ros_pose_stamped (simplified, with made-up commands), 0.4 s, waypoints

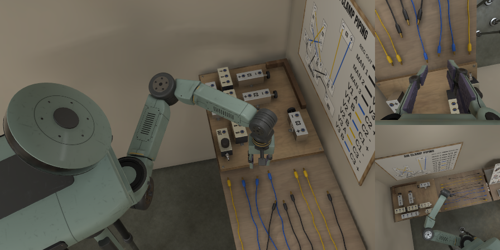R 676 -55 115, 1 4 -100, -85 52 1, 44. Base. Camera 244 -646 1326, 19 58 -80, 88 -45 -12
pose: {position: {x: 0.6758, y: -0.0550, z: 0.1146}, orientation: {x: -0.488, y: 0.873, z: 0.016, w: 0.015}}
gripper: {position: 0.0440}
base: {forward: 0.0000, left: 0.0000, turn_left: 0.000}

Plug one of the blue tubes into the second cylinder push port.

pose: {position: {x: 0.7033, y: -0.0874, z: 0.0700}, orientation: {x: -0.539, y: 0.842, z: 0.016, w: 0.021}}
base: {forward: -0.0001, left: 0.0002, turn_left: 0.000}
